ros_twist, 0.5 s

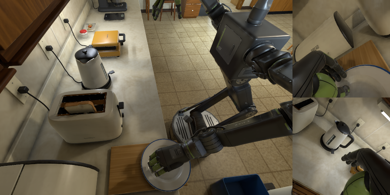R 425 -55 372, 0 0 -100, 100 0 0, 96, tips 15 -12 123, 21 106 124, 4 106 125, -13 107 122, -28 104 102. L 542 491 55, 40 6 -92, -90 -16 -40, 15, tips 15 -32 125, 21 -62 126, 4 -62 125, -12 -62 121, -27 -64 109. Camera 599 645 636, -7 -64 -77, -99 10 1

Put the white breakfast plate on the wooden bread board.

right_twist: {linear: {x: -0.001, y: 0.001, z: 0.000}, angular: {x: 0.00, y: 0.00, z: 0.00}}
right_gripper: {position: 0.096}
right_thumb: {thumb_x: 0.000, thumb_y: 0.000, thumb_z: 0.000}
right_index: {index_x: 0.000, index_y: 0.000, index_z: 0.000}
right_middle: {middle_x: 0.000, middle_y: 0.000, middle_z: 0.000}
right_ring: {ring_x: 0.000, ring_y: 0.000, ring_z: 0.000}
right_little: {little_x: 0.000, little_y: 0.000, little_z: 0.000}
left_twist: {linear: {x: 0.012, y: -0.001, z: -0.004}, angular: {x: 0.00, y: 0.01, z: 0.01}}
left_gripper: {position: 0.015}
left_thumb: {thumb_x: 0.000, thumb_y: 0.000, thumb_z: 0.000}
left_index: {index_x: 0.000, index_y: 0.000, index_z: 0.000}
left_middle: {middle_x: 0.000, middle_y: 0.000, middle_z: 0.000}
left_ring: {ring_x: 0.000, ring_y: 0.000, ring_z: 0.000}
left_little: {little_x: 0.000, little_y: 0.000, little_z: 0.000}
